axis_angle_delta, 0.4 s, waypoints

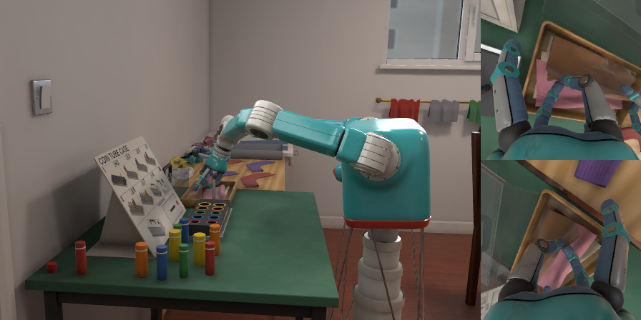R 663 -178 74, 35 5 -94, -94 9 -34, 0, tips 0 -1 122, 75 0 122, 0 11 121, -75 0 122. L 621 11 75, 40 -2 -91, 89 -22 40, 0, tips 0 9 123, 75 0 122, 0 -3 122, -75 0 122. Base. Camera 84 1556 481, 25 -95 -19, -97 -26 1

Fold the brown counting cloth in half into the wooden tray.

right position: -2.3 -0.5 -1.6; rotation: -0.13 0.99 0.00 2.7; thumb: 0.0 1.9 -1.5; index: 0.0 0.0 0.0; middle: 0.0 -2.7 -2.0; ring: 0.0 0.0 0.0
left position: -2.1 -0.4 -1.4; rotation: 0.06 1.00 -0.08 3.0; thumb: 0.0 -2.1 -1.5; index: 0.0 0.0 0.0; middle: 0.0 2.7 -2.3; ring: 0.0 0.0 0.0
base: 0.0 0.0 0.0
